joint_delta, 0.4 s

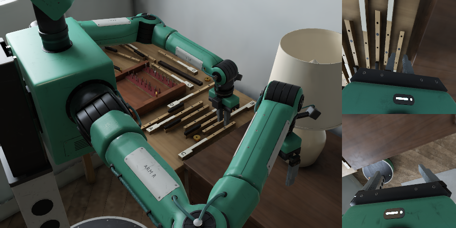R joints 19 88 -6 121 -85 102 -149, 416 -480 1058, 0 0 -100, 0 -100 0, 110. L joints 77 12 -94 85 -103 82 -96, 577 -39 840, 0 -1 -100, 17 -98 1, 23. Torso joints 639. Base. Camera -146 -1037 1824, 36 71 -61, 87 -49 -5

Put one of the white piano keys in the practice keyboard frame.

L490496493486495492493500
